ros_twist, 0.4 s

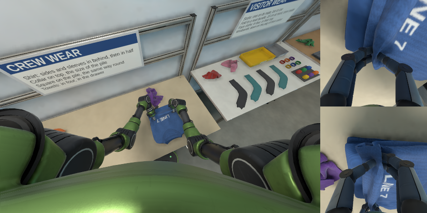R 555 -86 876, 0 0 -100, -82 -58 0, 3, tips 0 -2 139, 12 18 146, -12 18 146. L 461 100 877, 0 0 -100, -75 -67 0, 2, tips 0 14 143, 12 -6 146, -12 -5 146. Base. Head 3 63. Camera 97 3 1825, 45 2 -89, 5 -100 0

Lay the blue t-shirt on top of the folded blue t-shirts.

right_twist: {linear: {x: 0.015, y: 0.011, z: -0.001}, angular: {x: 0.00, y: 0.00, z: 0.00}}
right_gripper: {position: 0.059}
right_thumb: {thumb_x: 0.000, thumb_y: -0.144, thumb_z: 0.042}
right_index: {index_x: 0.000, index_y: 0.107, index_z: 0.027}
right_middle: {middle_x: 0.000, middle_y: 0.111, middle_z: 0.028}
left_twist: {linear: {x: 0.016, y: 0.013, z: -0.003}, angular: {x: 0.00, y: 0.00, z: 0.00}}
left_gripper: {position: 0.059}
left_thumb: {thumb_x: 0.000, thumb_y: 0.136, thumb_z: 0.043}
left_index: {index_x: 0.000, index_y: -0.141, index_z: 0.035}
left_middle: {middle_x: 0.000, middle_y: -0.142, middle_z: 0.033}
cmd_vel: {linear: {x: 0.000, y: 0.000}, angular: {z: 0.000}}
head: {pan: 0.00, tilt: 0.00}
